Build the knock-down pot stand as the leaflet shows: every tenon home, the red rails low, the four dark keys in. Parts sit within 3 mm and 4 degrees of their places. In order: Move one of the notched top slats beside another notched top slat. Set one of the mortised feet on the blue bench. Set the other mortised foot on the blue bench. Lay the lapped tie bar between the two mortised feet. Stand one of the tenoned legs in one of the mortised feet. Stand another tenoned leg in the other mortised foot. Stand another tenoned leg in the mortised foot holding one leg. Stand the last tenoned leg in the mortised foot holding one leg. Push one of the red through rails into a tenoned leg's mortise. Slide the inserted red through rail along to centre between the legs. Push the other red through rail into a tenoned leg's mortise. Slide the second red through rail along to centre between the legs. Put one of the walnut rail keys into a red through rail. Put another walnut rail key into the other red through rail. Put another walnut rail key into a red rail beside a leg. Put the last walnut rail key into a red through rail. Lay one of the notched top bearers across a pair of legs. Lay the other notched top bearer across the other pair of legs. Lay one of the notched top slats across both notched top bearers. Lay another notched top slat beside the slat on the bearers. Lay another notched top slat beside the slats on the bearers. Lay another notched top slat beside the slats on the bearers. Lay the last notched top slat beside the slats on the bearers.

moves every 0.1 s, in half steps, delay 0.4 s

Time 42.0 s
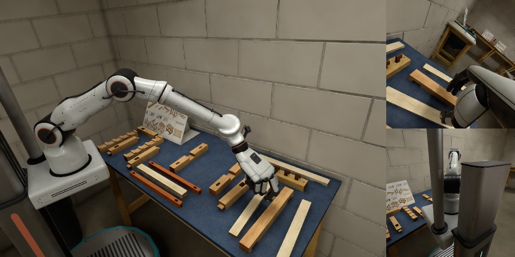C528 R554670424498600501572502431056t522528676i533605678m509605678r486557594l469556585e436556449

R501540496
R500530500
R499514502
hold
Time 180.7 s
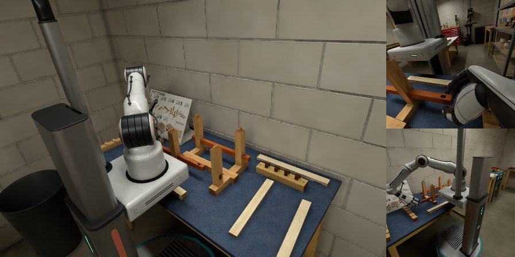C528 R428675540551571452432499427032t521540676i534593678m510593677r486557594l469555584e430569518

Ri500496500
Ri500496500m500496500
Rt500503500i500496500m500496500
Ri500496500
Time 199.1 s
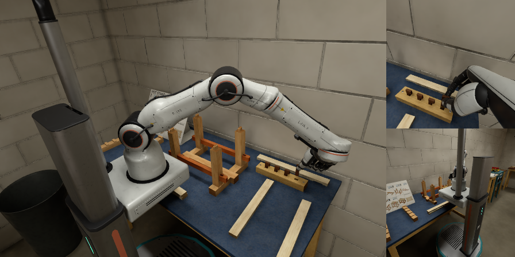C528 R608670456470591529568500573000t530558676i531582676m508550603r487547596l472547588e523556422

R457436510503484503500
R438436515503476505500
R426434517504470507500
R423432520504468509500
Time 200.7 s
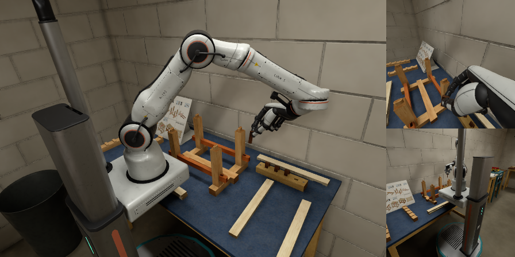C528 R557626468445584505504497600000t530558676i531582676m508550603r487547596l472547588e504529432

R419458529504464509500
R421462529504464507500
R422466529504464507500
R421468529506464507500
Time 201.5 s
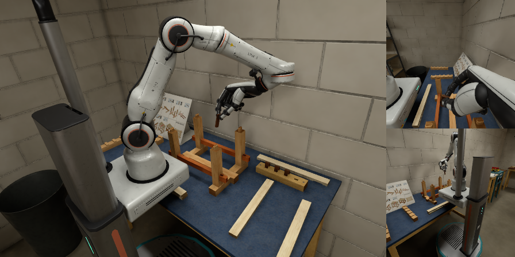C528 R522607479444580479452489587000t530558676i531582676m508550603r487547596l472547588e488518443

R423488532505464505500
R423492532505464505500
R425498532505466503500
R423500532505466503500
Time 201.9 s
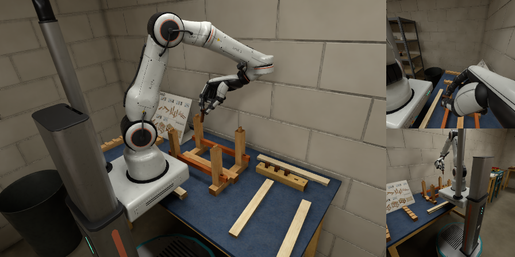C528 R506602484450580467430485570000t530558676i531582676m508550603r487547596l472547588e480514448

R423504532505466503500
R423508532505466503500
R424512534507464503500
R425514532506466501500
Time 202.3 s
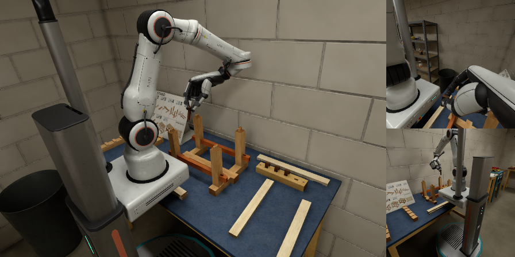C528 R490601491460581457414483548000t530558676i531582676m508550603r487547596l472547588e472512453

R425518532508466500500
R427522531508466500500
R429524531508466500500
R431528529508468498500
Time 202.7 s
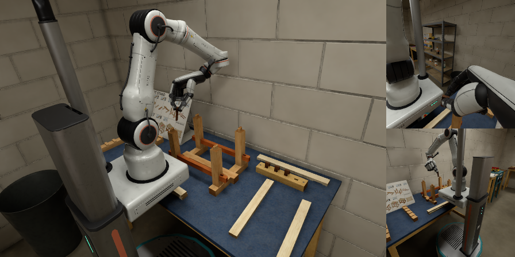C528 R475603498473582450404481521000t530558676i531582676m508550603r487547596l472547588e466511457

R435534528510468498500
R442538526510466498500
R451544528512466497500
R461550526512468497500
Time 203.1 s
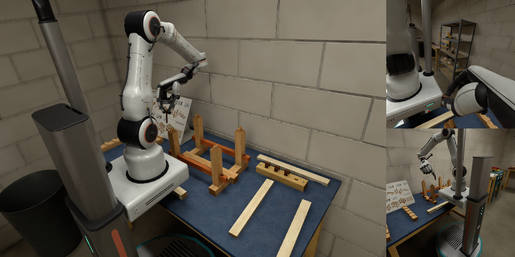C528 R460609505488585449402482494000t530558676i531582676m508550603r487547596l472547588e460512463

R475558524511468495500
R489564521511466495500
R504570518509468494500
R515572511509470494500
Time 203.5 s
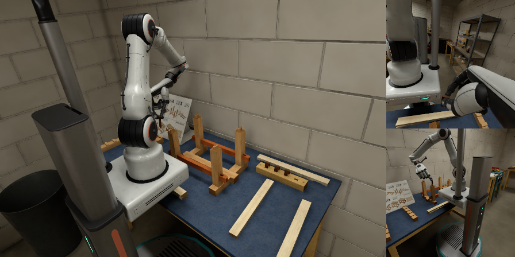C528 R449618511503588453406486468000t530559676i531582676m508550603r487547596l472547588e455514470

R524574507507472496500
R527568502507476496500
R524562498505484497500
R518554496503490497500
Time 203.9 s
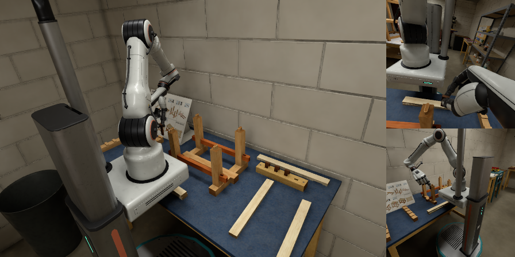C528 R448633516518590460417492445000t530559676i531582676m508550603r487547596l472547588e451519480

R511546495504494499500
R503536497
R500520498
hold
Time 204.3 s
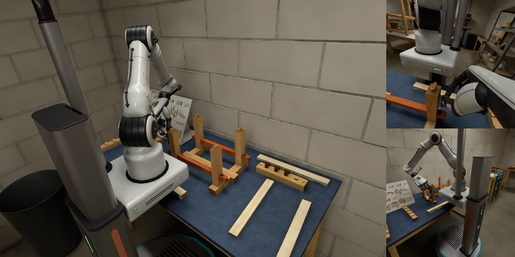C528 R453649517526590465426496433000t530559676i531582676m508550603r487547596l472547588e450524488

hold
hold
hold
hold
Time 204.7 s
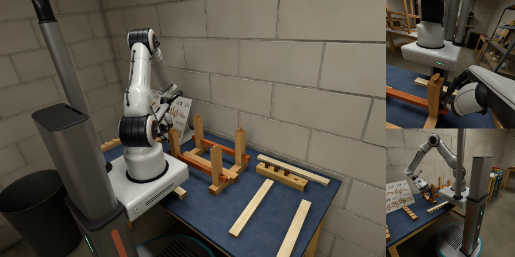C528 R454656517527590467427497432000t530559676i531582676m508550603r487547596l472547588e450528492

R503500495
hold
hold
hold
R501500498
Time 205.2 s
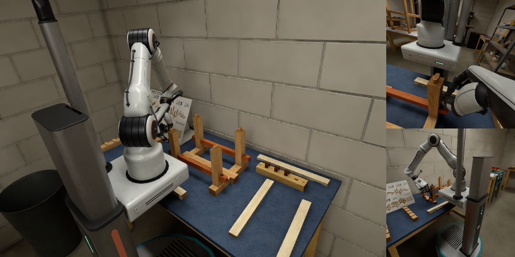C528 R454655517527591467427497431000t530559676i531582676m508550603r487547596l472547588e450527492

R503504495
R503508495
R501510496
R501508496
R501506498
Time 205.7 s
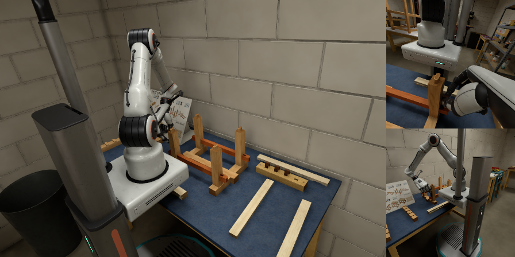C528 R455656517527591467427497431000t530559676i531582676m508550603r487547596l472547588e451527492

R500504498
R500504498
R500504498
R501504498
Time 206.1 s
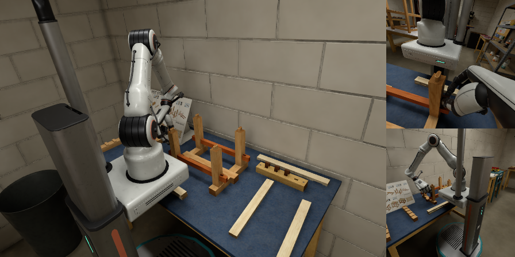C528 R455658517527591467427497432000t530559676i531582676m508550603r487547596l472547588e451528493

R501506498
R501508498
R500510498
R500510498
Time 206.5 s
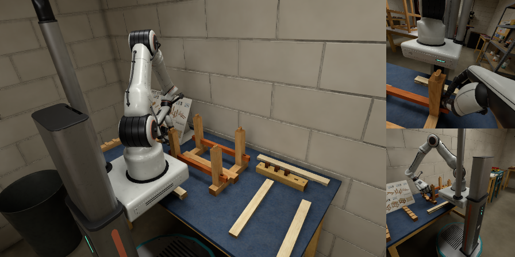C528 R455659517527591467427497432000t530559676i531582676m508550603r487547596l472547588e451529493

R500510498
R501510498
R501510498
R500510498
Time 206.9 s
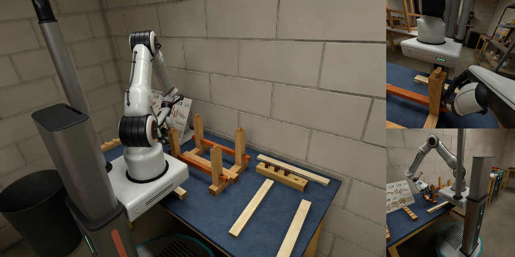C528 R455661517527591467427497432000t530559676i531582676m508550603r487547596l472547588e451530495

R500510498
R500510498
R500508498
R500508498
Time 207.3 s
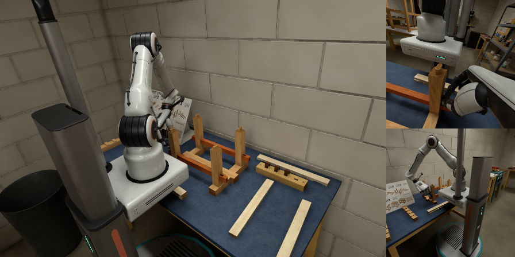C528 R455664517527591467427497432000t530559676i531582676m508550603r487547596l472547588e451531496

R501510498
R501510498
R501510498
R500510498
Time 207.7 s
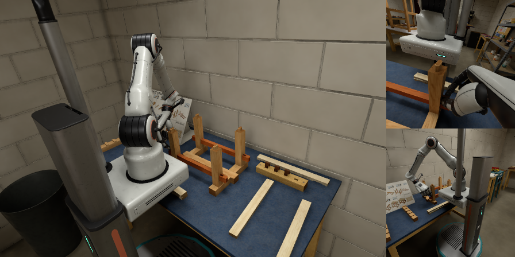C528 R455666517527591467427497432000t530559676i531582676m508550603r487547596l472547588e451533497

R500508498
hold
R500498498
hold
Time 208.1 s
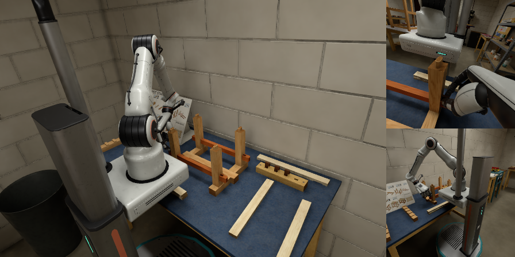C528 R455669517527591467427497432000t530559676i531582676m508550603r487547596l472547588e452534499

hold
hold
hold
hold
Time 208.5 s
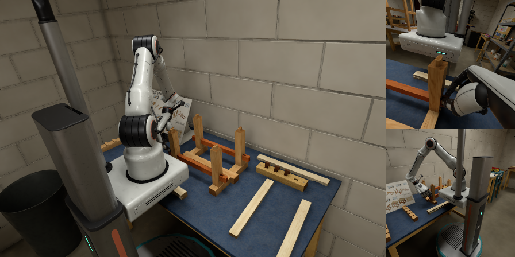C528 R455669517527591467427497431000t530559676i531582676m508550603r487547596l472547588e452534499

Rt503488502i500502499
Rt507484501i499507500
Rt511486500
Rt503484500i499507500
Rt495491500i500506500
Rt490495501i500503501
Rt493503501i500499502
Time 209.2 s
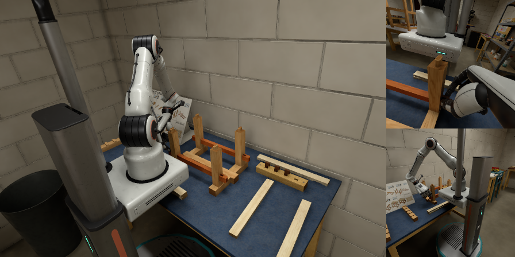C528 R455669517527591467427497431000t534551677i531584675m508550603r487547596l472547588e452534499

Rt497505500i500496501
Ri500498502
Ri500500501
hold
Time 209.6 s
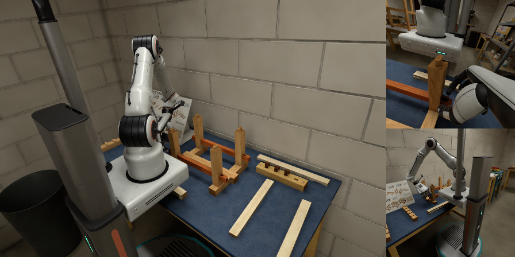C528 R455669517527591467427497431014t533537677i531593676m508550603r487547596l472547588e452534499

Ri499500500
R500496498
R493476504
R488450511
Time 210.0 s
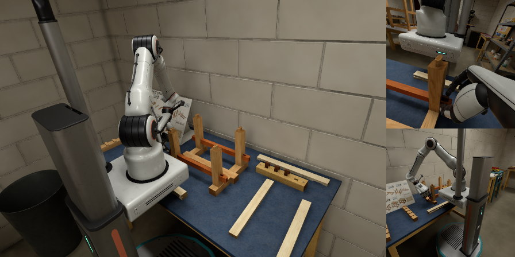C528 R455669517527591467427497431008t530542677i530590678m508550603r487547596l472547588e452534499

R492430516506510501500
R499418521512520499500
R508416519516526500500
R512418518518530500500
R516426515518532498500
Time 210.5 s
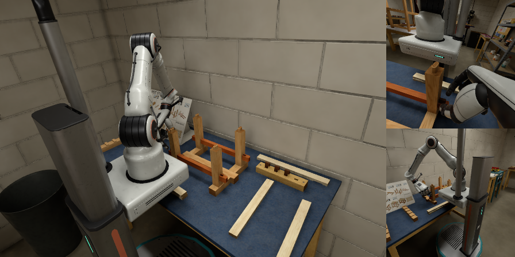C528 R453662519527591468427498432007t530542677i530590678m508550603r487547596l472547588e451532497

R519430510518532498500
R524432505516532498500
R527434500516532498500
R530442495516532498500
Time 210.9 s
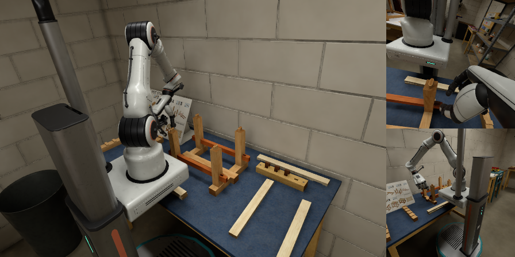C528 R454645524521595476414506449007t530542677i529590678m508550603r487547596l472547588e452521483

R535448490514532499500
R540454485514532499500
R544460477514534499500
R549466472512534497500
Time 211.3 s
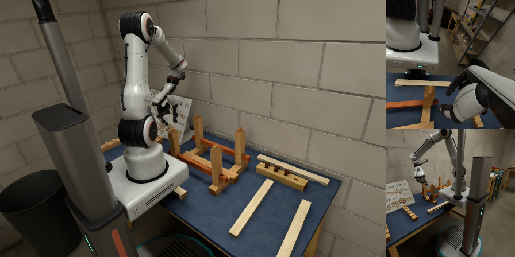C528 R459631526518597484405513472007t530542677i529590678m508550603r487547596l472547588e454513467

R551472472510534498500
R553478471509534496500
R556482468507534496500
R558484466507534496500
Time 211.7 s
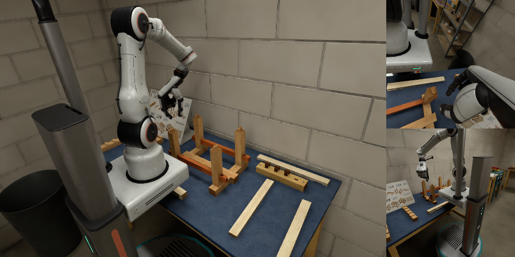C528 R468621523515598490401515499007t530542677i529590678m508550603r487547596l472547588e453508453

R560488465507534496500
R562490467505534495500
R562492467505534495500
R564494466505534497500
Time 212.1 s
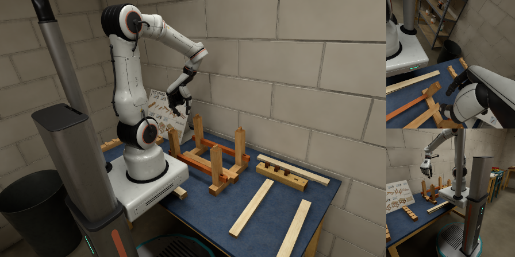C528 R480617517514599493405516526007t530542677i529590678m508550603r487547596l472547588e450506442

R564496465503536497500
R566500466501536498500
R566500466503534497500
R566500468503534497500
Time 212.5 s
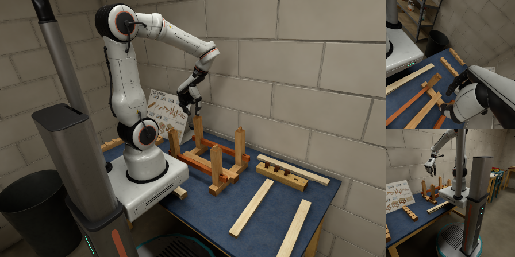C528 R494615510514599494415515551007t530542677i529590678m508550603r487547596l472547588e447506436

R566500466501536498500
R568502467502536500500
R570504467504534499500
R570506467504534499500
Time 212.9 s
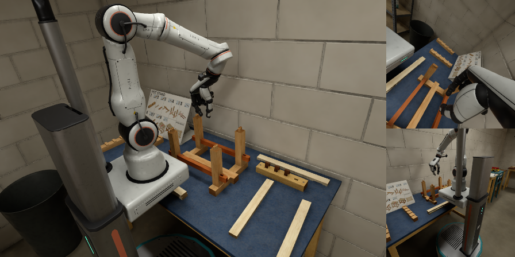C528 R508615502512599494432513572007t530542677i529590678m508550603r487547596l472547588e446506435

R570506467502536500500
R570508467502536501500
R570510467504534501500
R572514467505534503500
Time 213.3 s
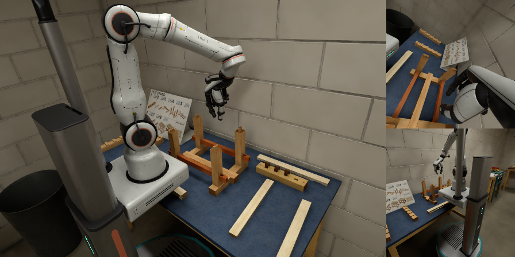C528 R523615495509599494454510588007t530542677i529590678m508550603r487547596l472547588e449506436

R574516466503534503500
R576522466503534503500
R574526466505536505500
R575534468505536505500
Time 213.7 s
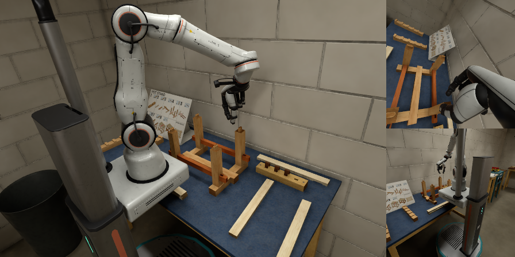C528 R538617488505600495480505598007t530542677i529590678m508550603r487547596l472547588e456506437

R573542470503534505500
R573552470504534507500
R578560471504534507500
R578566471504534507500
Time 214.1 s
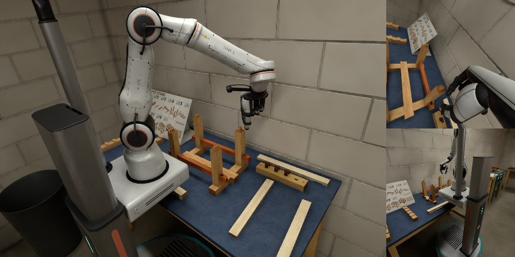C528 R554623481498600499506501600007t530542677i529590678m508550603r487547596l472547588e467509437

R576568474504532509500
R574570474506532509500
R572574473506532507500
R568574474504530507500
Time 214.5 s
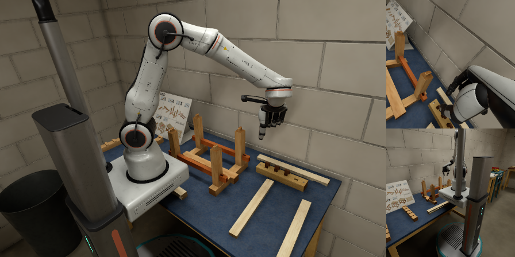C528 R571634474491600504532500595007t530542677i529590678m508550603r487547596l472547588e482514436

R562574477504528507500
R553568481505524505500
R544566486503520503500
R531560491502514500500
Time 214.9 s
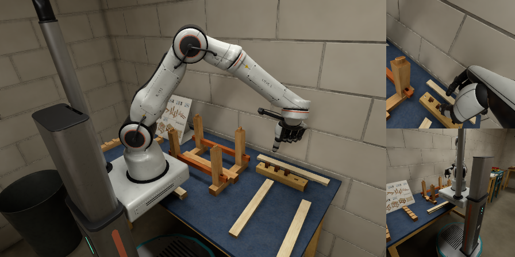C528 R587650469484598511553500585007t530542677i529590678m508550603r487547596l472547588e499524433

R516556496501508498500
R506550499500504498500
R499542502
R497522505
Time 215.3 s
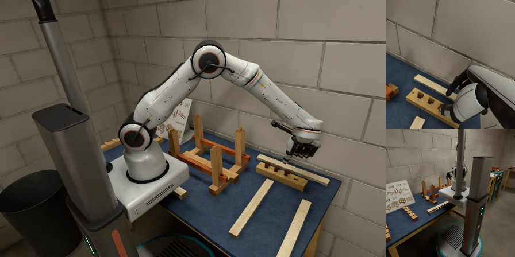C528 R598664465480596517566501575007t530542677i529590678m508550603r487547596l472547588e512537430

R497506503
hold
hold
hold
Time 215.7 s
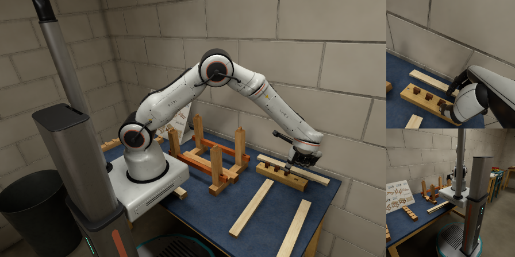C528 R599675464480596518569501573007t530542677i529590678m508550603r487547596l472547588e517543429

hold
R496498501
R495496503
hold
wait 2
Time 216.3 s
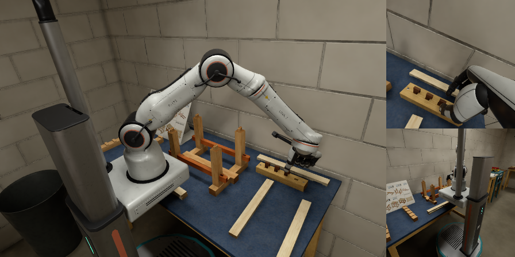C528 R599675464481597518569500573007t530542677i529590678m508550603r487547596l472547588e517544429

R498516499
R498534499500498500500
R498536500
R498526500
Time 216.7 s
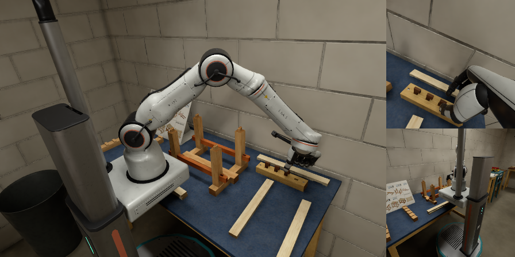C528 R599675465481597518569500573007t530542677i529590678m508550603r487547596l472547588e517543430

hold
R496502499
hold
hold
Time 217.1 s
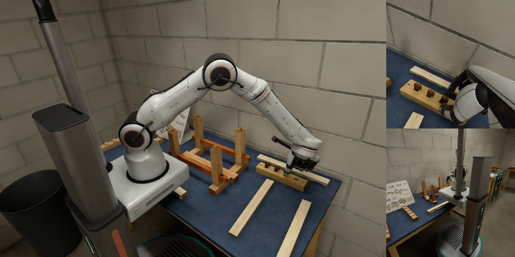C528 R599681465480597517568501573007t530542677i529590678m508550603r487547596l472547588e519547430

Rt499510500i501493500
Rt500518499i501485496
Rt500517498i500485495
Ri499485494
